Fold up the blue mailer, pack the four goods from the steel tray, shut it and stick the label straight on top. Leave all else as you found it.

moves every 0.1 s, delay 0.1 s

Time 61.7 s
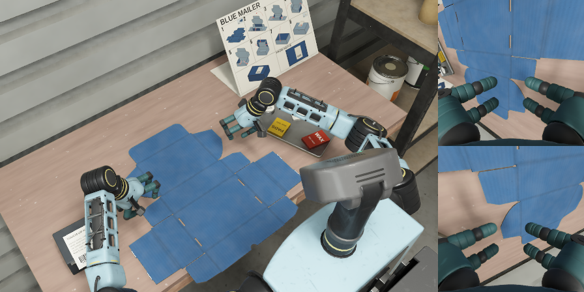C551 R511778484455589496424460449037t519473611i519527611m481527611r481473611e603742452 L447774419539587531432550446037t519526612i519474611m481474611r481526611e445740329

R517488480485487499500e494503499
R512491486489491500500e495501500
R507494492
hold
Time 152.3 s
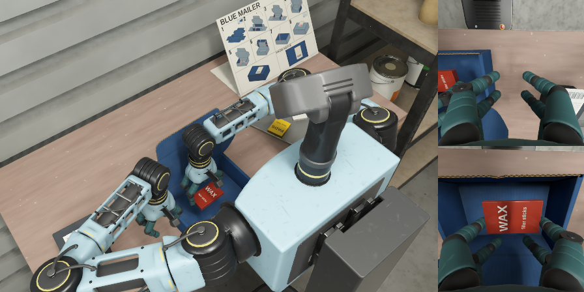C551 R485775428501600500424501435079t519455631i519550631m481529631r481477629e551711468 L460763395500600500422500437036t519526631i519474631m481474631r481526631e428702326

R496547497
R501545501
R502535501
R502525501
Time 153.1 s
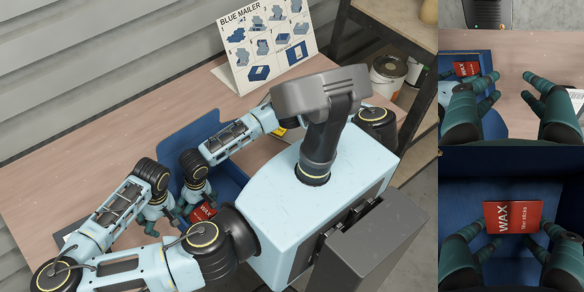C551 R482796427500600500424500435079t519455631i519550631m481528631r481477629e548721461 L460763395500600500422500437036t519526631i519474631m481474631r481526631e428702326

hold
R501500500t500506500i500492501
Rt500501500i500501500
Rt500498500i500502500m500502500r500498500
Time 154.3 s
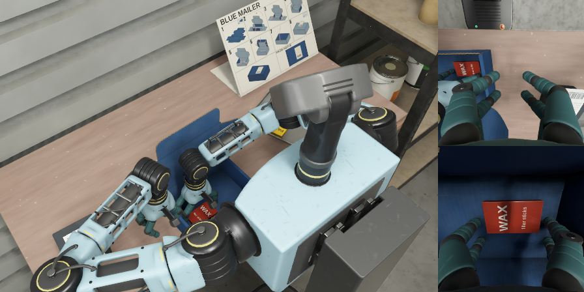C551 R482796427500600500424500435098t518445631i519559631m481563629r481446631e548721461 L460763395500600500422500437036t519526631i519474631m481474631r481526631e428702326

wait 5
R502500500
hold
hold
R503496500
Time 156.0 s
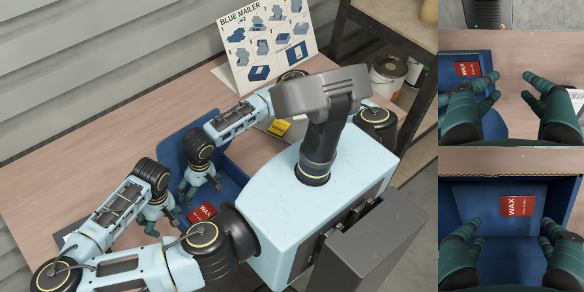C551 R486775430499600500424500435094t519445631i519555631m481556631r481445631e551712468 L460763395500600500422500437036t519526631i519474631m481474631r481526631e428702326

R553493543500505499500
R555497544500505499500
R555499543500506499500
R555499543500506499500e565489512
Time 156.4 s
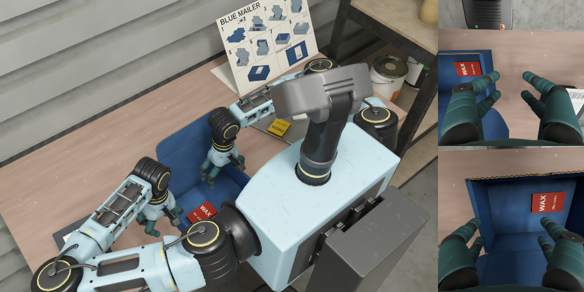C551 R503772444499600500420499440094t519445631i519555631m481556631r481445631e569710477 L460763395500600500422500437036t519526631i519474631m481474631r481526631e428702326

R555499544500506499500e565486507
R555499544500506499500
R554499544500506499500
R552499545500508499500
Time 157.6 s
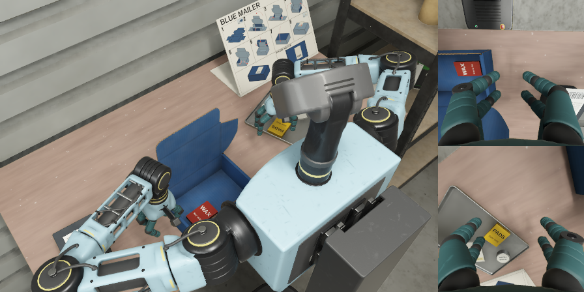C551 R544772491499600499401499484094t519445631i519555631m481556631r481445631e617700474 L460763395500600500422500437036t519526631i519474631m481474631r481526631e428702326

R511502527501524500500
R510503524501524500500
R509503522501524500500e499497501
R508503520500524500500
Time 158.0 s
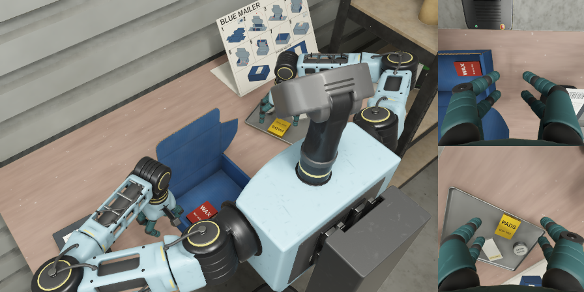C551 R548773500500600500401500513094t519445631i519555631m481556631r481445631e618700474 L460763395500600500422500437036t519526631i519474631m481474631r481526631e428702326

R507503519500524500500
R507503518500524500500
R507503516501522500500
R506503513501518500500
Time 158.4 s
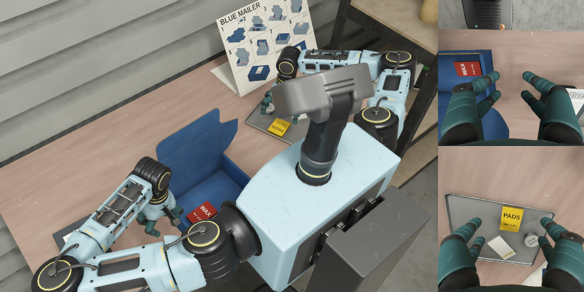C551 R550774507500600499409500541094t519445631i519555631m481556631r481445631e617700474 L460763395499600500422500437036t519526631i519474631m481474631r481526631e428702326

R504502508501512500500
R502501504500507500500
hold
R500499500
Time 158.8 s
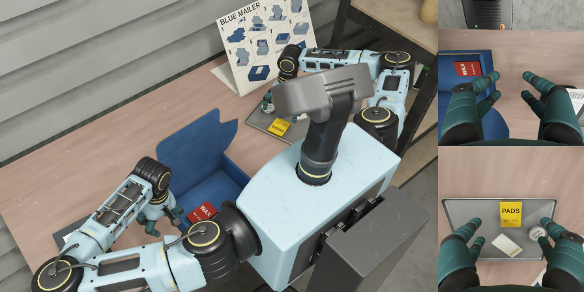C551 R551775510500600500415500553094t519445631i519555631m481556631r481445631e617700474 L460763395499600500422500437036t519526631i519474631m481474631r481526631e428702326

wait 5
R500499498
hold
hold
hold
R500507499t500506500i500494500m500493500r500506500
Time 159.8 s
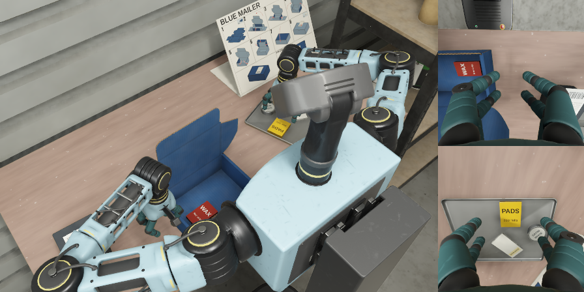C551 R551775510500600500416500554094t519445631i519555631m481556631r481445631e617700474 L460763395500600500422500437036t519526631i519474631m481474631r481526631e428702326

R500517499t500501500i500497501m500496501r500502500
R501534499t500505500i500491501m500491501r500508501
R501545499t500505500i500495500m500494500r500505500
R501543499501500500500t500505500
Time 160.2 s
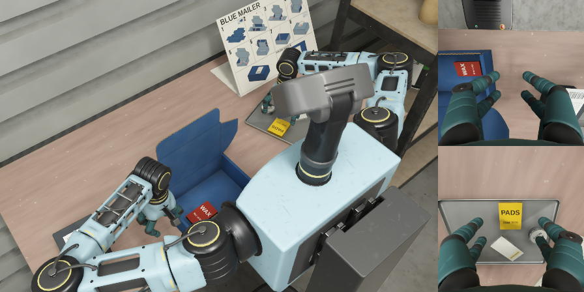C551 R551780510500600500416500554087t519448631i519551632m481551631r481449631e616702475 L460763395499600500422500437036t519526631i519474631m481474631r481526631e428702326

R501533498t500505500i500497500m500496500r500503500
R501523498t500504500i500497500r500504500
R501517498i500495500m500494500r500505500
R500512499i500498500m500499500r500502500
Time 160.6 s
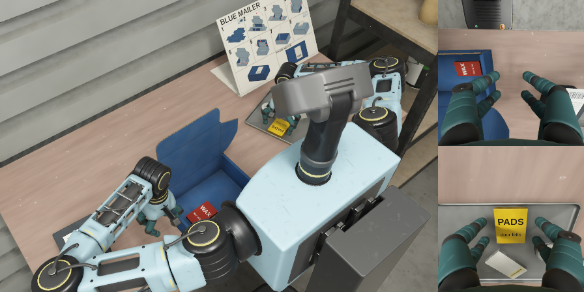C551 R551793510500600500416500554076t519454631i519546631m481545631r481454632e613707475 L460763395499600500422500437036t519526631i519474631m481474631r481526631e428702326

R501508500t500503500i500496500m500495500r500504500
Rt500501500i500500499m500501500r500500499
Ri500501500
Rm500502500
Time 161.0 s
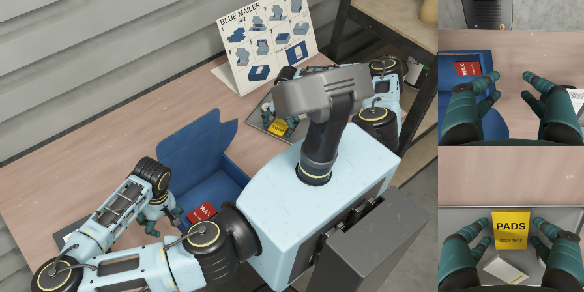C551 R551796510500600500416500554071t519456631i519543631m481542631r481456631e612708475 L460763395500600500422500437036t519526631i519474631m481474631r481526631e428702326

Rm500502500
Rt500499500m500503500
hold
Rt500505500i500495500m500495500r500506501
Rm500495500
hold
R500502499t500505500i500495500m500495500r500505500
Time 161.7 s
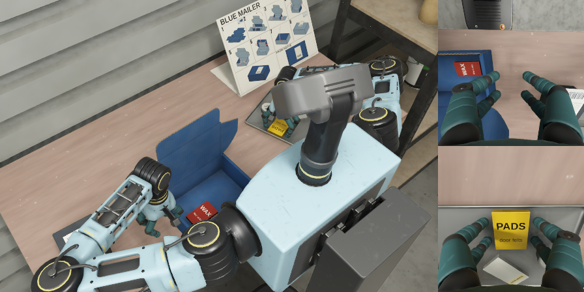C551 R551796510500600500416500554068t519458631i519542631m481542631r481458631e612708475 L460763395500600500422500437036t519526631i519474631m481474631r481526631e428702326

Rt500505500i500495500m500495500
Rt500505500i500495500m500495500r500505500
Rt500505500i500495500m500495500r500505500
Rt500505500i500495500m500495500r500505500
Rt500505500i500495500m500495500r500505500
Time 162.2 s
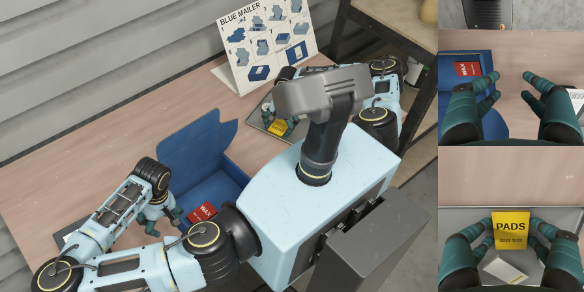C551 R551795510500600500416500554059t519463631i519538631m481537631r481461631e612708475 L460763395500600500422500437036t519526631i519474631m481474631r481526631e428702326

Rt500505500i500499500m500499500r500505500
Rt500499500i500501500r500505500
Rt500499500r500505500
Rt500501500i500498500m500498500r500501500
Rt500505500i500493500m500493500r500507500
Rt500509499i500487498m500487498r500512498
Rt500510499i500485498m500485498r500515498
hold
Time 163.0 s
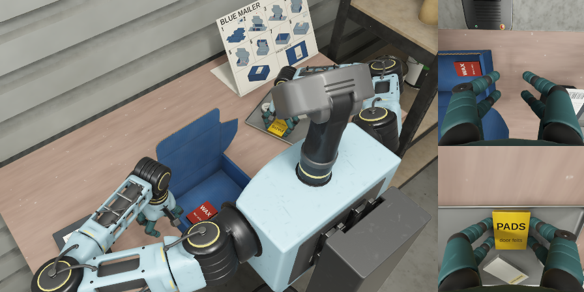C551 R551795510500600500416500554052t519466631i519535631m481534631r481466631e611708475 L460763395500600500422500437036t519526631i519474631m481474631r481526631e428702326

Rm500487498
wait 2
R501498500
R501492500
R500478499
R499463496
R498450492500498500500e513481498
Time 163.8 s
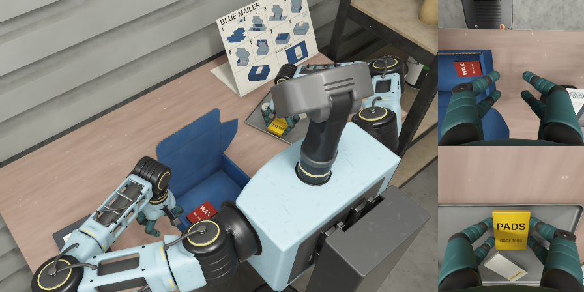C551 R551792510500600500416500554051t519467631i519534631m481534631r481466631e612707475 L460763395500600500422500437036t519526631i519474631m481474631r481526631e428702326

R497445488500494500500e512481498
R495453485500487500500e508483499
R494467483499482499500
R494481482499478499500
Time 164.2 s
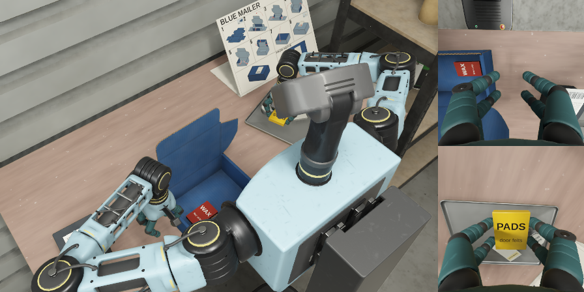C551 R550775506499600501411499546051t519467631i519534631m481534631r481466631e617701474 L460763395500600500422500437036t519526631i519474631m481474631r481526631e428702326

R494490482499476500500
R494495481500476500500
R494497481500476500500
R493498479500476500500
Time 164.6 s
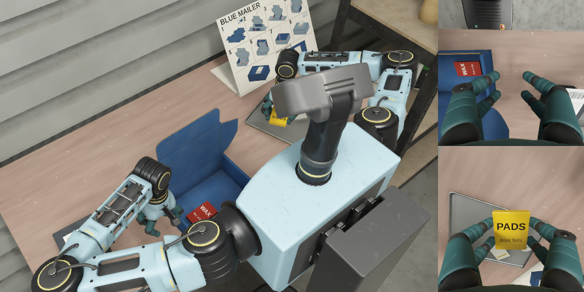C551 R548772500500600501402500520051t519467631i519534631m481534631r481466631e618699474 L460763395500600500422500437036t519526631i519474631m481474631r481526631e428702326

R492499477500476500500
R490499473500476500500
R489499469500477500500
R486499464499477500500
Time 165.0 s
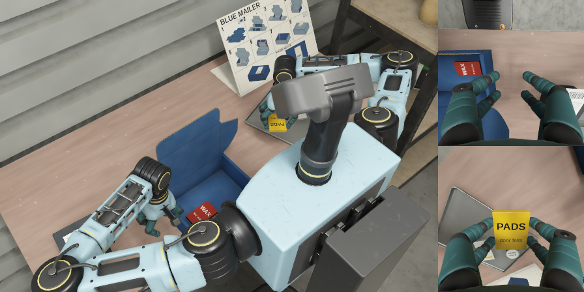C551 R545771493500600501400500492051t519467631i519534631m481534631r481466631e618700474 L460763395500600500422500437036t519526631i519474631m481474631r481526631e428702326

R484500460499476500500
R480500455499476500500
R476500452500477500500
R469500449500480500500e468505512
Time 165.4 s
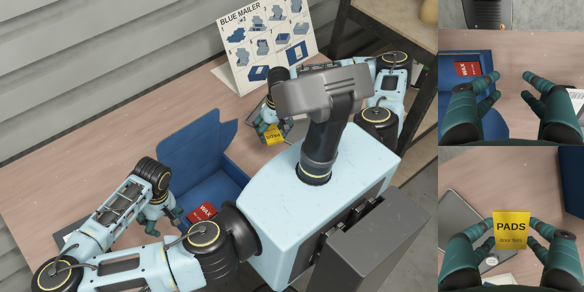C551 R539771479500600500407500464051t519467631i519534631m481534631r481466631e615701475 L460763395499600500422500437036t519526631i519474631m481474631r481526631e428702326

R463500449500484500500e457507513
R457500451500489500500
R454500452499492500500
R452500453499494500500
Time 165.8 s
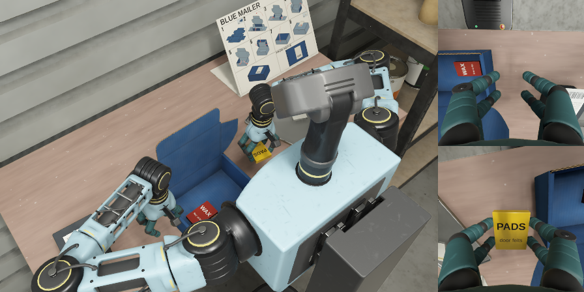C551 R527771462500600501415501448051t519467631i519534631m481534631r481466631e602703479 L460763395499600500422500437036t519526631i519474631m481474631r481526631e428702326

R452500454499495501500
R452501454500495501500
R452501454500495501500
R452501453500495501500e437507485
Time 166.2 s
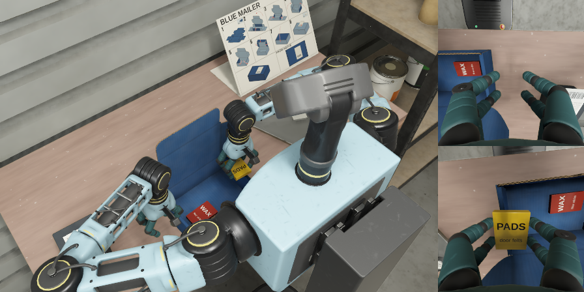C551 R510772447501600500418501443051t519467631i519534631m481534631r481466631e581708479 L460763395499600500422500437036t519526631i519474631m481474631r481526631e428702326

R452500454500495501500
R453501454500495501500
R455505457500495501500
R465519465500496501500
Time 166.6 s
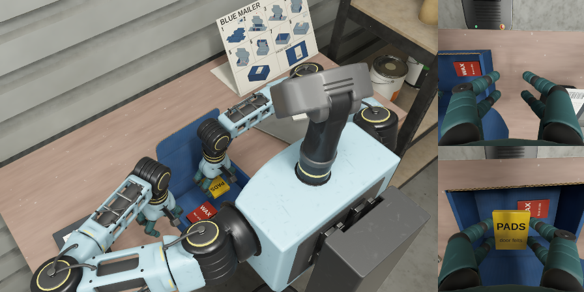C551 R494772431501600501422501438051t519467631i519534631m481534631r481466631e560710473 L460763395499600500422500437036t519526631i519474631m481474631r481526631e428702326

R476533477500497501500
R488543488
R496543496
R501535500
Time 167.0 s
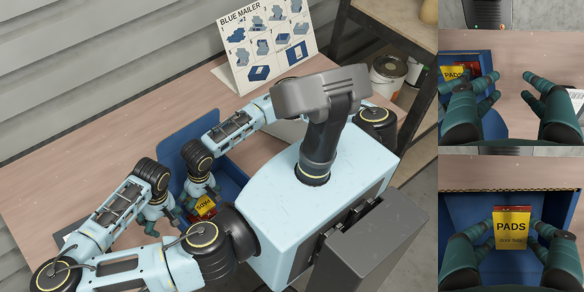C551 R485783423501600501424501435051t519467631i519534631m481534631r481466631e548715464 L460763395500600500422500437036t519526631i519474631m481474631r481526631e428702326

R502525502
R502515501
R501509500
hold
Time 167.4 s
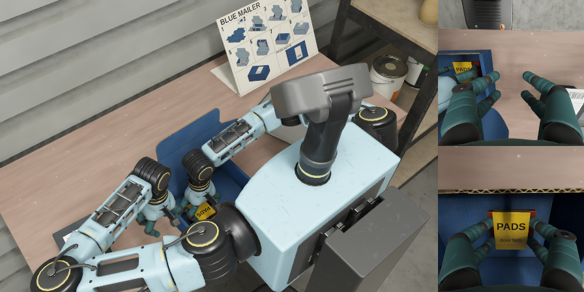C551 R485791423500600501424501435051t519467631i519534631m481534631r481466631e548720462 L460763395500600500422500437036t519526631i519474631m481474631r481526631e428702326

R502502501
hold
hold
hold
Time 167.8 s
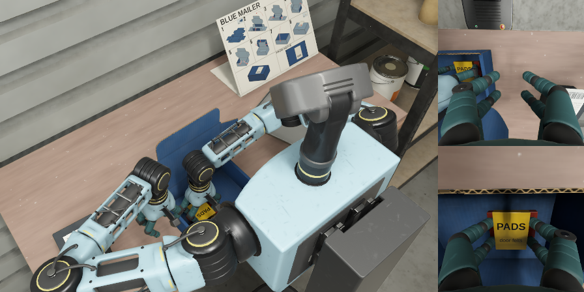C551 R485792423500600501424501435051t519467631i519534631m481534631r481466631e549721462 L460763395500600500422500437036t519526631i519474631m481474631r481526631e428702326

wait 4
R502500501
hold
hold
hold
Rt500506499i500490499m500490499r500510499
Rt500502500i500497500m500497500r500503500
Rt500499500i500501500m500501500r500499500
Rt500497500i500503500m500503500r500497500
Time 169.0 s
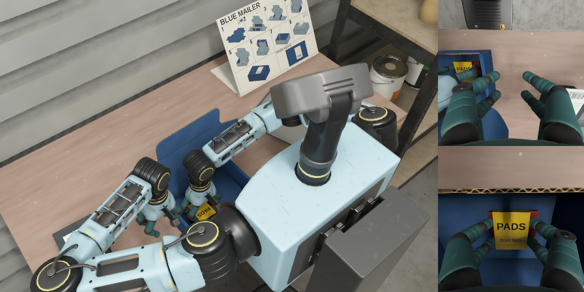C551 R485792423500600501424500435052t519466631i519535631m481534631r481465631e549721462 L460763395500600500422500437036t519526631i519474631m481474631r481526631e428702326

Rt500495500i500505500m500505500r500495500
Rt500491500i500508500m500509500r500492500
R501499499t500493500i500509500m500509500r500494500
Rt500496500i500508500m500508500
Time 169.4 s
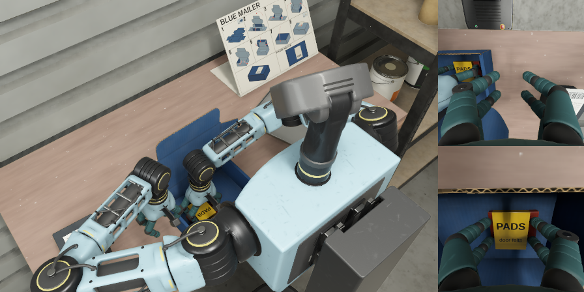C551 R485792423500600501424500435065t519459631i519540631m481540631r481460631e549721462 L460763395500600500422500437036t519526631i519474631m481474631r481526631e428702326

Ri500504500m500503500r500499500
Ri500499500m500499500
R501499500i500497500
R501496500
R501491500
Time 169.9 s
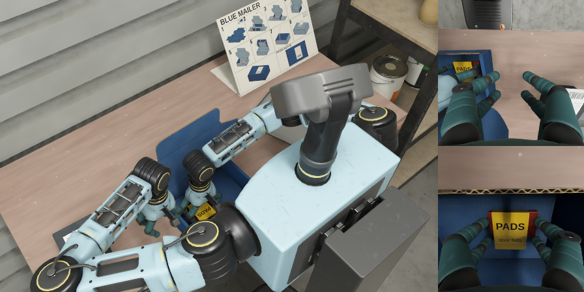C551 R485792423500600501424501435070t519457631i519544631m481543631r481458631e549720462 L460763395500600500422500437036t519526631i519474631m481474631r481526631e428702326

R501479500e499489506
R502467501e500484509
R506455504e504479513
R513451510e511478517
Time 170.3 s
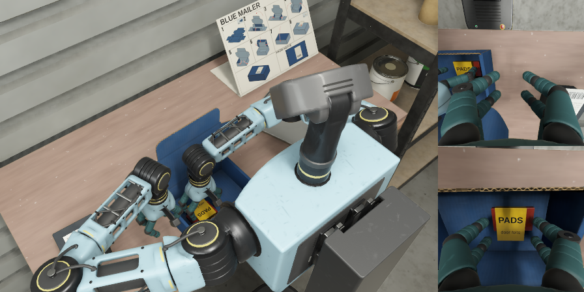C551 R486783424500600501424500435069t519457631i519543631m481543631r481458631e549716465 L460763395500600500422500437036t519526631i519474631m481474631r481526631e428702326

R525461522499501500500e525481523
R537477533
R546490541500502499500
R550497544500502499500
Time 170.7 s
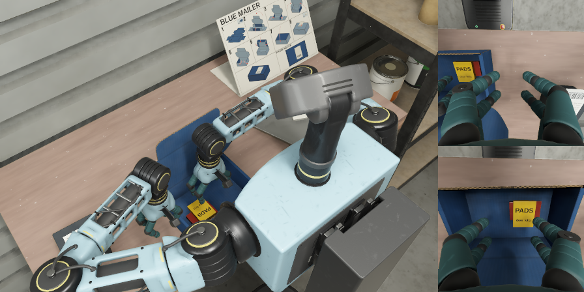C551 R493773431499600500423499436069t519457631i519543631m481543631r481458631e556711471 L460763395500600500422500437036t519526631i519474631m481474631r481526631e428702326

R550499544500502499500
R550499544500502499500
R550499544500502499500
R550499544500502499500
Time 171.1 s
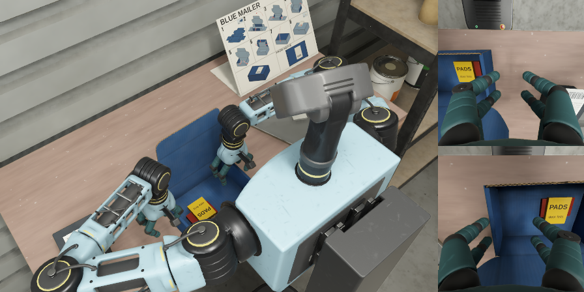C551 R512772448499600500422500438069t519457631i519543631m481543631r481458631e581708479 L460763395500600500422500437036t519526631i519474631m481474631r481526631e428702326

R550499545500502499500
R550499545500502499500e560484497
R548498545501503499500
R546498546501503500500
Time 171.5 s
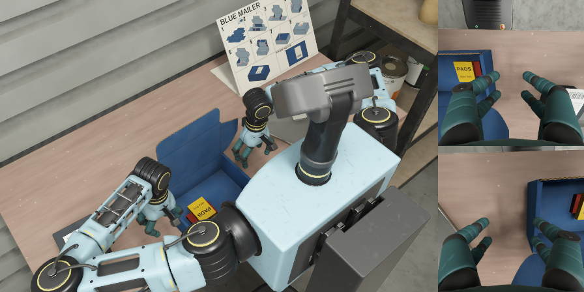C551 R526772462500600500420499439069t519457631i519543631m481543631r481458631e597705480 L460763395500600500422500437036t519526631i519474631m481474631r481526631e428702326

R542498549500504500500
R539499552500505499500
R536500554500507499500
R533500556501508499500
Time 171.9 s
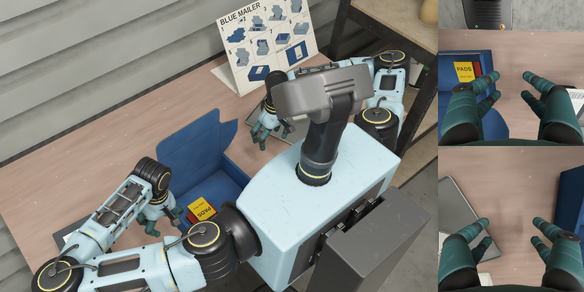C551 R540771479499600499418499443069t519457631i519543631m481543631r481458631e614701476 L460763395500600500422500437036t519526631i519474631m481474631r481526631e428702326

R532500556501508500500
R531499557501508500500
R531500557501509500500
R531502557501511499500
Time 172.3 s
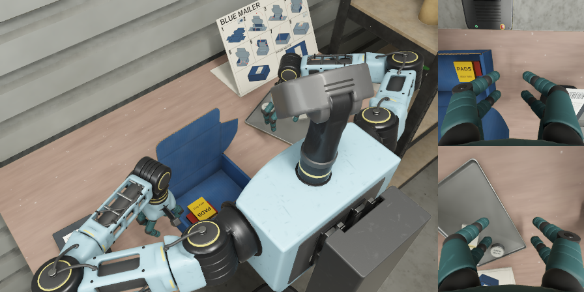C551 R551771498499600499413499451069t519457631i519543631m481543631r481458631e621699473 L460763395500600500422500437036t519526631i519474631m481474631r481526631e428702326

R531503556501512499500e497497502
R530505556501513500500
R529505554501514500500
R528506551501514500500
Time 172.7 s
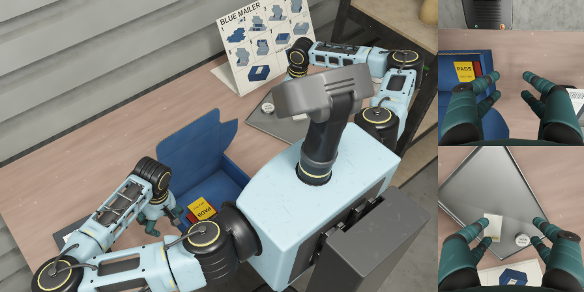C551 R562773520499600499406499466069t519457631i519543631m481543631r481458631e620698473 L460763395499600500422500437036t519526631i519474631m481474631r481526631e428702326

R522504540501511499500
R515503528501508499500
R507501514
R503500505
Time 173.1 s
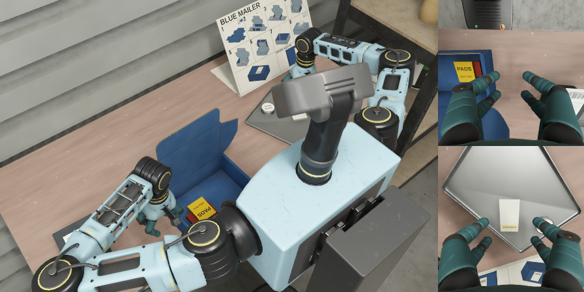C551 R568774531500600499403500476069t519457631i519543631m481543631r481458631e617700475 L460763395499600500422500437036t519526631i519474631m481474631r481526631e428702326

hold
R500499499501500500500
hold
hold
hold
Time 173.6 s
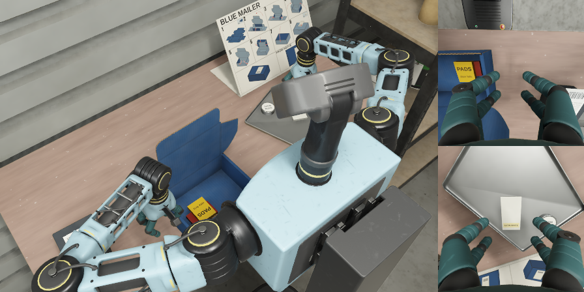C551 R569774532500600500403500477069t519457631i519543631m481543631r481458631e616700475 L460763395499600500422500437036t519526631i519474631m481474631r481526631e428702326

hold
R499499498
hold
R499499498
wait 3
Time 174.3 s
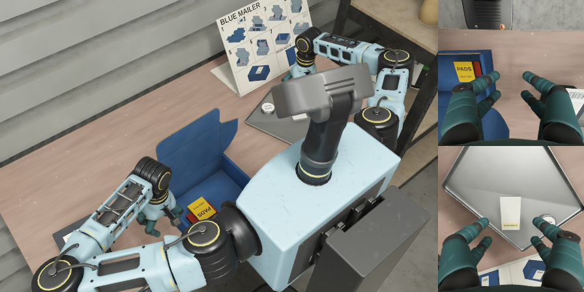C551 R568774532500600500403500477069t519457631i519543631m481543631r481458631e616700475 L460763395499600500422500437036t519526631i519474631m481474631r481526631e428702326

R500505499
R500513499
R500527499
R500537499
R501540499
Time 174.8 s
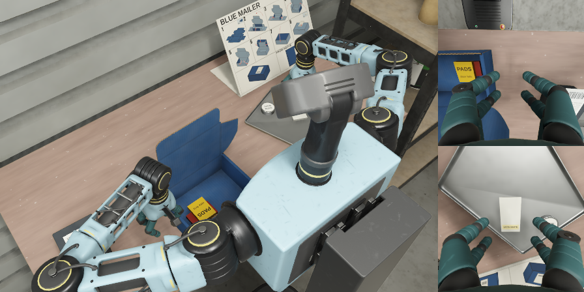C551 R568778532500600500403500477069t519457631i519543631m481543631r481458631e615701475 L460763395499600500422500437036t519526631i519474631m481474631r481526631e428702326

R501535499501499500500
R501526499
R500519499
R500514499
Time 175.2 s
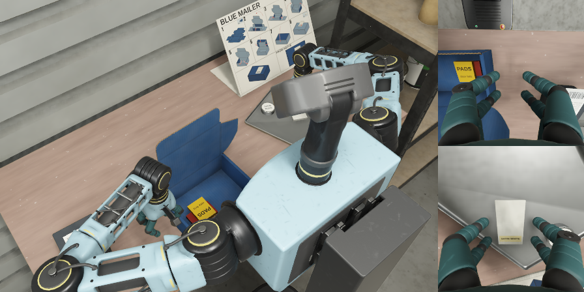C551 R568791532500600500403500476069t519457631i519543631m481543631r481458631e611706476 L460763395499600500422500437036t519526631i519474631m481474631r481526631e428702326

R500512499500500500500
R500509499
R500505499
R500503499
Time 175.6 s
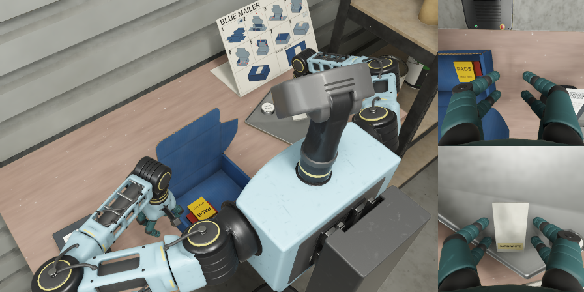C551 R568796532500600500403500476069t519457631i519542631m481543631r481458631e609708476 L460763395499600500422500437036t519526631i519474631m481474631r481526631e428702326

hold
Rt500501500
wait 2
Rt500506500i500495500m500495500r500505500
hold
